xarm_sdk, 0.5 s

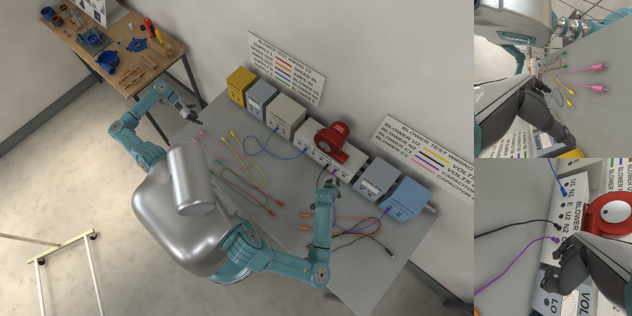R 543 -342 90, 36 -49 -79, 69 71 -13, 13, tips 18 27 106, 17 67 107, 6 43 74. L 380 424 145, 58 -28 -77, 42 91 0, 72, tips 15 12 123, 15 -105 124, 6 -44 74. Base. Camera 25 -376 1358, 23 35 -91, 69 -72 -11
right.set_servo_cartesian([542.7, -341.6, 89.5, -171.0, 36.9, 141.3])
right.set_gripper_position(114)
right.move_thumb(17.6, 27.4, 106.4)
right.move_index(17.3, 67.0, 107.4)
right.move_middle(6.5, 43.5, 73.7)
left.set_servo_cartesian([380.3, 423.5, 144.5, -179.8, 40.1, 155.0])
left.set_gripper_position(637)
left.move_thumb(15.2, 12.2, 123.0)
left.move_index(15.5, -105.4, 123.8)
left.move_middle(6.1, -44.0, 74.1)
base.move(0.0, 0.0, 0.0)

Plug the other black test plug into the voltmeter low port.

right.set_servo_cartesian([515.0, -398.6, 91.3, -175.8, 38.7, 106.6])
right.set_gripper_position(116)
right.move_thumb(18.1, 27.8, 106.4)
right.move_index(17.2, 66.9, 107.3)
right.move_middle(6.5, 43.3, 73.4)
left.set_servo_cartesian([380.4, 423.6, 144.5, -179.8, 40.0, 155.0])
left.set_gripper_position(636)
left.move_thumb(15.2, 12.0, 123.1)
left.move_index(15.9, -105.7, 124.2)
left.move_middle(6.1, -43.9, 74.0)
base.move(0.0, -0.1, 0.0)
